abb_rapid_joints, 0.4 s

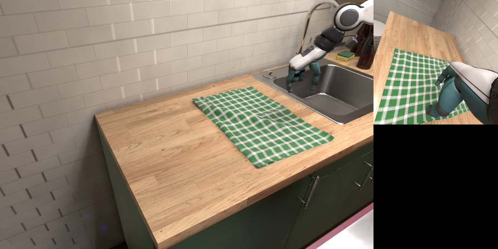R joints 76 42 100 119 -34 49 -17, 706 -62 159, -10 -14 -99, 57 81 -17, 35, tips 15 13 124, 15 82 125, 6 44 74, -10 40 66. Camera 214 649 555, 72 -40 -57, -49 -87 0
MoveAbsJ [75.6,41.5,100.4,118.9,-34.5,48.9,-17.2], vmax, fine, tool0;
g_MoveTo 34.8;
Set_thumb [15.0,12.9,124.4];
Set_index [15.5,81.6,125.2];
Set_middle [6.5,43.7,73.8];
Set_ring [-9.9,40.0,66.2];

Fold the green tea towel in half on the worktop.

MoveAbsJ [83.5,41.5,112.0,117.3,-30.6,57.0,-17.2], vmax, fine, tool0;
g_MoveTo 39.3;
Set_thumb [15.1,9.6,124.3];
Set_index [15.5,84.4,125.1];
